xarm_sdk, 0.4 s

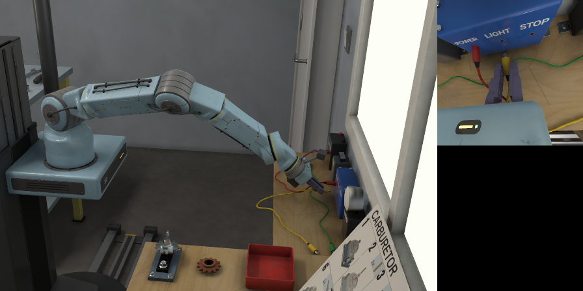R 839 -62 59, 77 0 -64, 0 -100 0, 11. Base. Camera 663 -1410 799, -8 91 -42, 99 10 2
arm.set_servo_cartesian([839.4, -62.1, 59.1, -179.9, -50.2, -0.3])
arm.set_gripper_position(132)
base.move(0.0, 0.0, 0.0)

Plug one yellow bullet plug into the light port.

arm.set_servo_cartesian([860.5, -60.1, 58.8, -179.6, -50.4, -1.1])
arm.set_gripper_position(0)
